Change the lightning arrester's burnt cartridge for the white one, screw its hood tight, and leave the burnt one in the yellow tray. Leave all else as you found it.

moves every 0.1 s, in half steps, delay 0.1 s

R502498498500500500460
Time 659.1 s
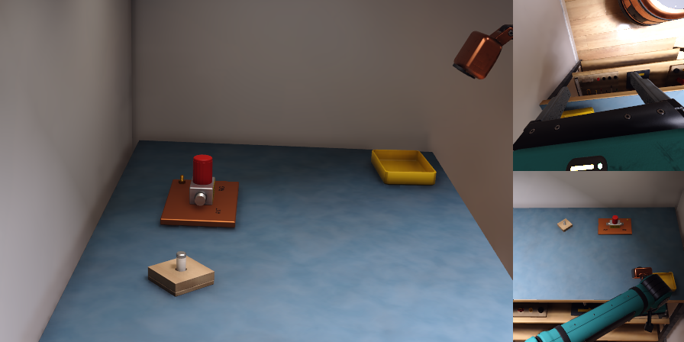C518 R620590587500600500510500401110

R487496496503504504460
R462496495508508511460
R433494491516516519471
R412494488519520525500
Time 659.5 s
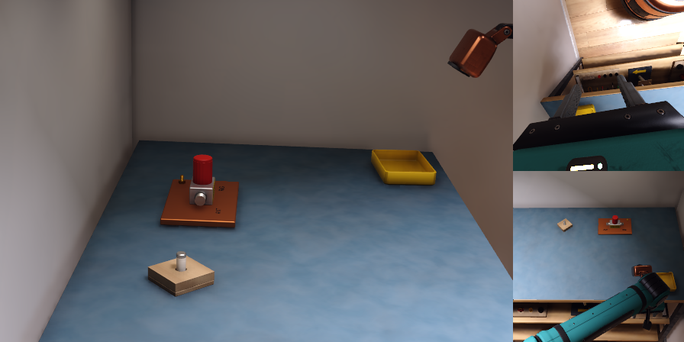C518 R616590586497600503507503400057

R400492487522524530500
R394492488523524532500
R391490486521524535500
R391490486519524535500
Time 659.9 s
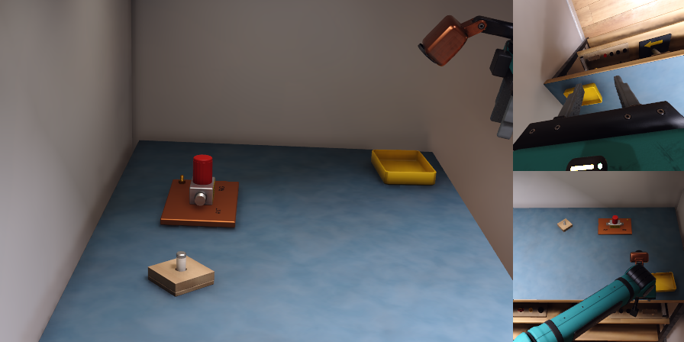C518 R599589585482597517491515402056

R387488485517524535500
R380488482515526536500
R372488480509526535500
R368488479504526534500
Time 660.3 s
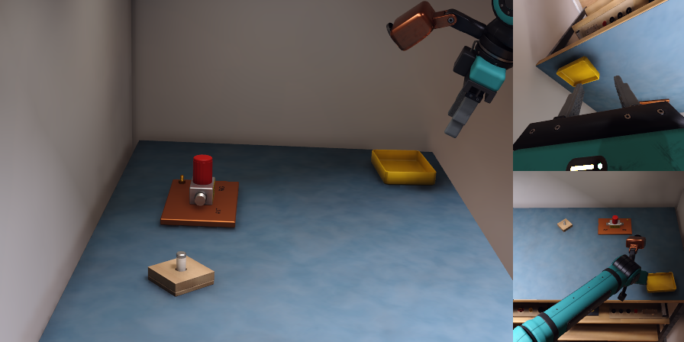C518 R578588582466589530473521406056

R367490477497526529500
R367490475491526526500
R369492474486524521500
R369492474481524516500
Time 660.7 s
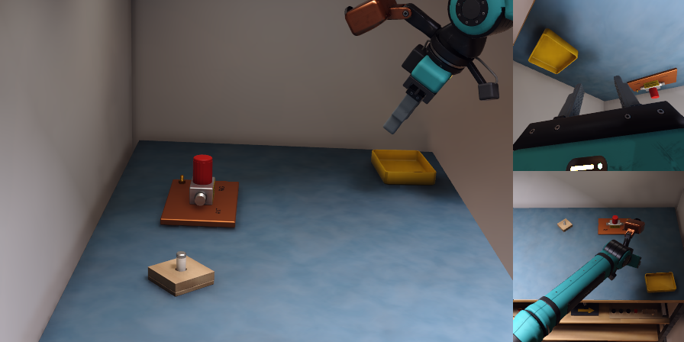C518 R555587578457584534455512412056

R373492474478524510500
R372492472474526505500
R376494471473526497500
R376496471472526491500
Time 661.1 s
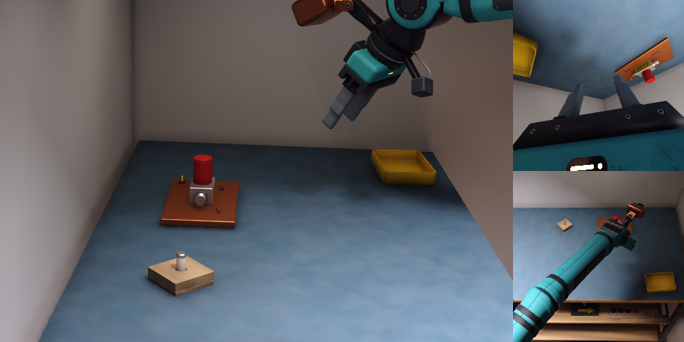C518 R532586574458586529441498419056

R381496472473526485500
R389496473472526481500
R395496473473526477500
R397496475475526476500
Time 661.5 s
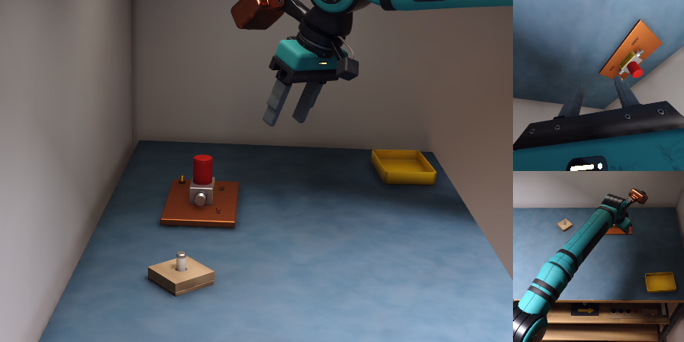C518 R511586569471594519428491431056

R399496475477526474500
R403496474477526476500
R408498475479526476500
R416502477481526477500
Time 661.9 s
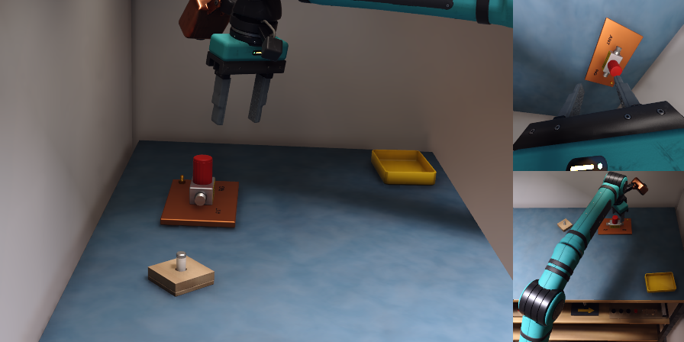C518 R493585565488599508417494445056

R431512483484528481500
R457524488489528488500
R480524494495524493500
R497514496
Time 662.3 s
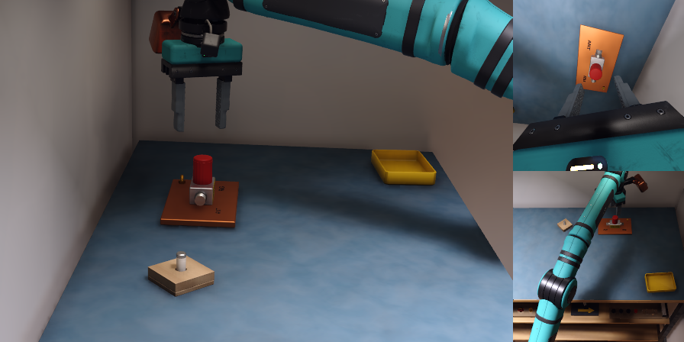C518 R481589562499600501408500460056

hold
hold
hold
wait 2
R502496498
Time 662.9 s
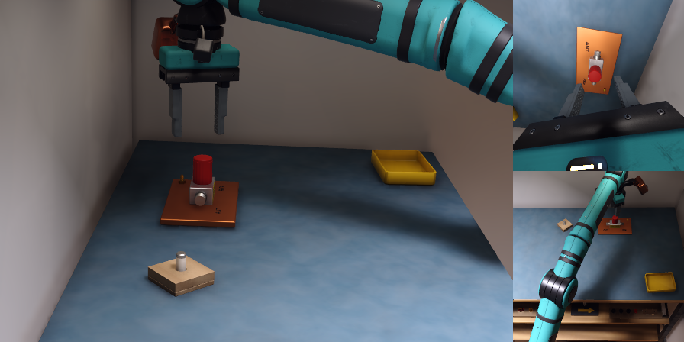C518 R481590562500600500407500464056

R504494497
hold
R506494497
hold
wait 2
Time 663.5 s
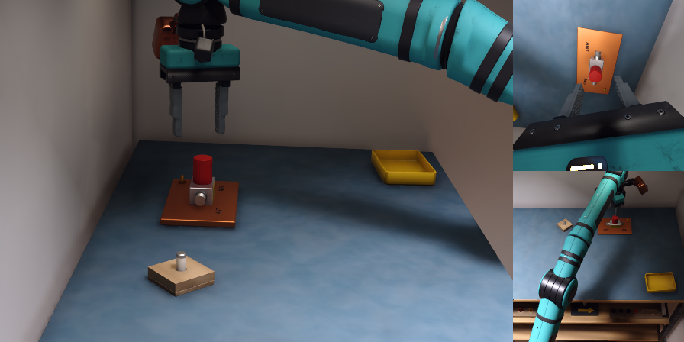C518 R481590562500600500407500464056

R506496501500514500492
R511500502500526500500
R513508504500536500500
R513520502500538500500
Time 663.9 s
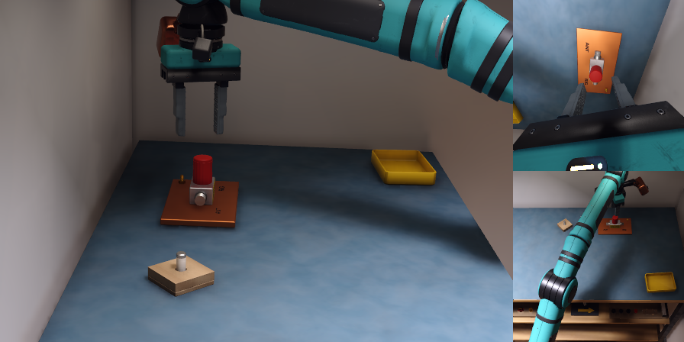C518 R482590562500600500405500470048

R510536500500534500500
R506550501500528500500
R504556499500524500500
R502554500500522500500
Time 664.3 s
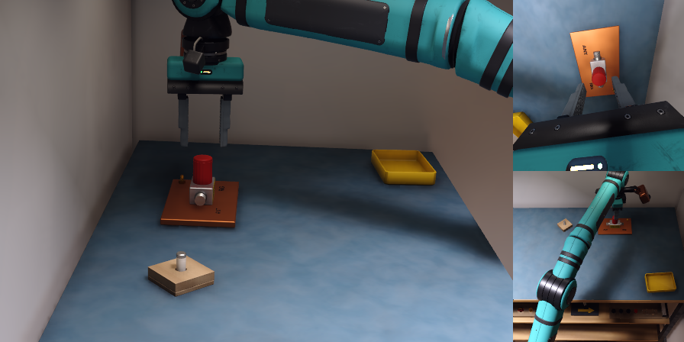C518 R483596562500600500400500491048

R502544498500516500500
R504530497
R502516498502504502500
hold
